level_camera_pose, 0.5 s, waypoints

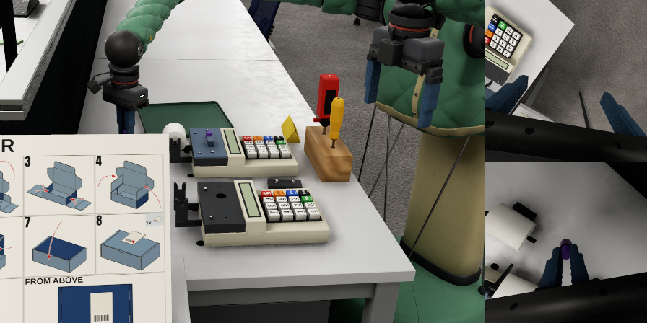R -256 634 1482, 0 100 0, -81 0 59, 13. L 268 357 986, 0 100 0, 55 0 -84, 110. Base. Camera 711, 2 43 90, 100 -5 0
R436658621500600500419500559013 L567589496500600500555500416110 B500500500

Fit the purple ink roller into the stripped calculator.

R451642603500600500414500550000
